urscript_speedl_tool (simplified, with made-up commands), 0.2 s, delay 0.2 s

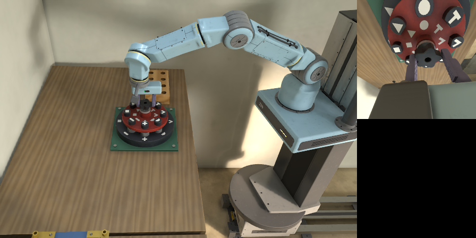R -92 751 953, 0 100 0, 99 0 13, 46. Camera 880, 5 65 76, 100 -7 0

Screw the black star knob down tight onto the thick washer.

speedl(in_tool([0.045, 0.010, 0.001, -0.04, 0.02, 2.20]), a=5)
rq_move(126)
